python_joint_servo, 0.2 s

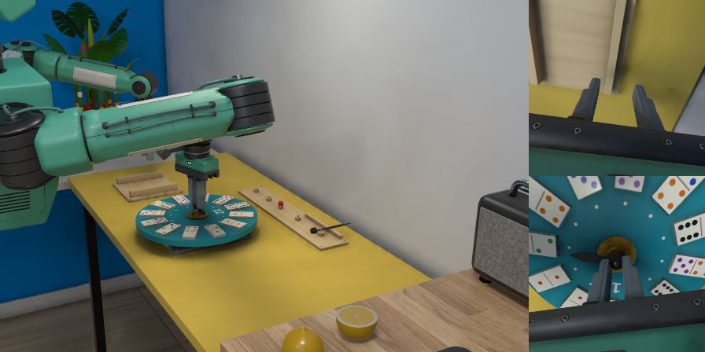R joints 100 17 -109 105 -84 73 -113, 498 0 839, -2 -1 -100, -32 95 0, 15. L joints 98 72 -107 110 89 -81 37, 514 418 845, 0 0 -100, 2 100 0, 42. Torso joints 542. Base. Camera -94 -1458 1461, 44 83 -33, 88 -47 0
right.servo_j([1.739, 0.302, -1.901, 1.840, -1.471, 1.268, -1.970])
right.gripper.move(0.015)
left.servo_j([1.712, 1.259, -1.866, 1.926, 1.555, -1.406, 0.645])
left.gripper.move(0.042)
torso.move(0.542)
base.move(0.000, 0.000, 0.000)

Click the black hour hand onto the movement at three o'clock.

right.servo_j([1.736, 0.303, -1.902, 1.841, -1.475, 1.264, -1.969])
right.gripper.move(0.006)
